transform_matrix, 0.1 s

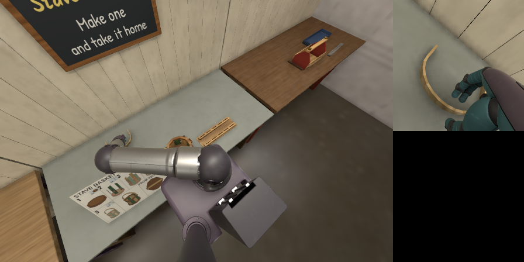R 631 289 53, 0 0 -100, 100 2 0, 34, tips 15 22 125, 24 71 125, 7 71 125, -10 41 66, -22 39 60. Base. Camera -6 117 1034, 37 -29 -88, -61 -79 0
matrix: -0.022 1.000 -0.001 0.631 1.000 0.022 -0.003 0.289 -0.003 -0.001 -1.000 0.053; gripper: 0.034; thumb: 0.015 0.022 0.125; index: 0.024 0.071 0.125; middle: 0.007 0.071 0.125; ring: -0.010 0.041 0.066; little: -0.022 0.039 0.060
base: 0.000 0.000 0.000

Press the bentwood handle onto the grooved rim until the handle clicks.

matrix: -0.022 1.000 0.000 0.633 1.000 0.022 -0.003 0.290 -0.003 0.000 -1.000 0.044; gripper: 0.027; thumb: 0.015 0.028 0.125; index: 0.024 0.066 0.125; middle: 0.007 0.067 0.125; little: -0.021 0.040 0.060
